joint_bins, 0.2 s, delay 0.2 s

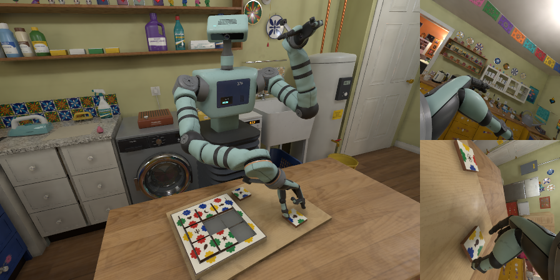R joints 53 22 -26 62 90 -75 -65, 622 -88 48, 47 5 -88, -11 99 0, 40, tips 13 3 105, 13 75 106, 5 37 62. L joints 68 12 -5 126 55 -100 124, 452 3 549, 32 -94 -10, -91 -28 -30, 81, tips 13 10 103, 18 -89 104, 3 -89 105. Torso joints 296. Camera 941 -482 487, -85 34 -40, 39 92 -5

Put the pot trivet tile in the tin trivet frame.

127 126 128 124 127 131 123 117 128 130 128 128 125 128 128 128 128 128 128 128 128 128 128 128 255 128 128 128 128 128 128 128 128 128 128
